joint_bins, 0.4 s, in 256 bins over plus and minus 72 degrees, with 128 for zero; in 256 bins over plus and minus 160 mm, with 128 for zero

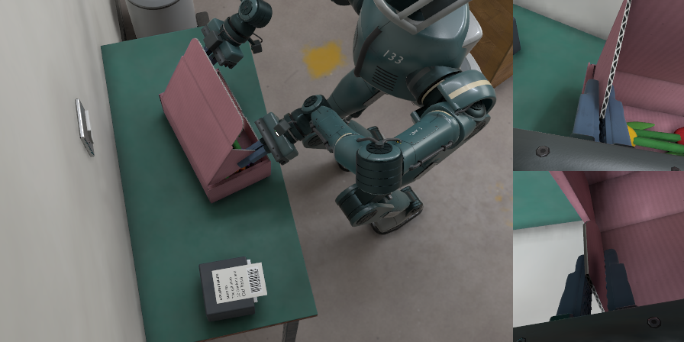R joints 105 58 -101 133 -134 77 85, 490 -202 158, 78 -2 -63, 3 100 1, 14. L joints 120 17 -127 127 -149 82 128, 497 61 140, 93 -1 -38, -1 -100 1, 2. Torso joints 247. Base. Camera 752 683 1648, -17 -36 -92, -89 45 -2

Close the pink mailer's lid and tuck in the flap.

128 128 128 128 128 127 128 51 128 128 128 128 128 128 128 2 128 128 128 128
